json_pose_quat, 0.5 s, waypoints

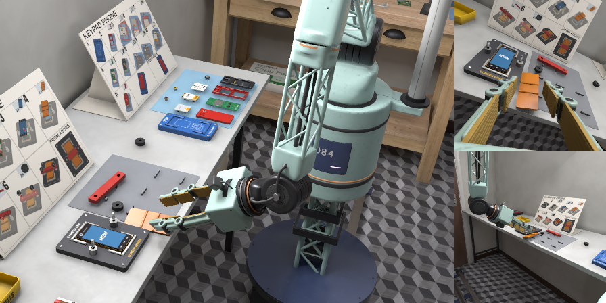R 693 -306 66, -8 -85 -52, -96 -8 27, 61. Camera 1781 153 1051, -79 -23 -56, -32 94 7
{"arm": {"position": [0.693, -0.306, 0.066], "rotation": [0.410, 0.685, -0.540, 0.266], "gripper": 0.061}}

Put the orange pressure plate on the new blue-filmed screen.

{"arm": {"position": [0.686, -0.315, 0.036]}}
